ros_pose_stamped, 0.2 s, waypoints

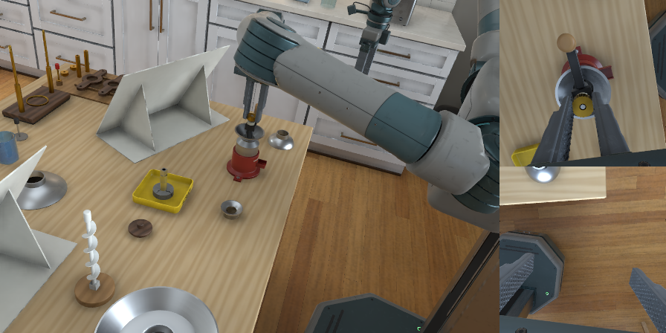R 419 -369 258, 0 0 -100, 0 -100 0, 128. L 623 -25 189, 0 0 -100, -100 -10 0, 25. Base. Camera 217 971 791, 29 -75 -59, -88 -45 14
right_pose: {position: {x: 0.4187, y: -0.3694, z: 0.2581}, orientation: {x: -1.000, y: 0.000, z: 0.001, w: 0.001}}
right_gripper: {position: 0.1280}
left_pose: {position: {x: 0.6229, y: -0.0249, z: 0.1886}, orientation: {x: -0.741, y: 0.671, z: -0.002, w: 0.000}}
left_gripper: {position: 0.0251}
base: {forward: 0.0000, left: 0.0000, turn_left: 0.000}

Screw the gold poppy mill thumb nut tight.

right_pose: {position: {x: 0.4191, y: -0.3693, z: 0.2581}, orientation: {x: -1.000, y: 0.000, z: 0.000, w: 0.000}}
left_pose: {position: {x: 0.6242, y: -0.0232, z: 0.1886}, orientation: {x: -0.492, y: 0.871, z: -0.001, w: -0.001}}
left_gripper: {position: 0.0002}
